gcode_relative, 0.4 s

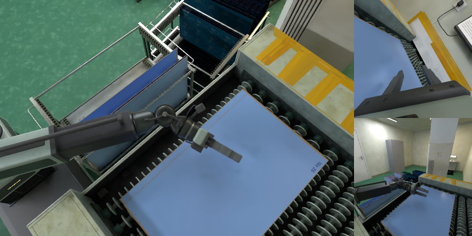R 613 731 936, 92 32 -22, 31 -24 92, 60. Camera 663 463 1737, -31 26 -91, 68 73 -2

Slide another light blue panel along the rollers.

G91 G1 X63.9 Y-38.9 Z0.5 A-12.3 B-3.3 C-9.8 S110.0
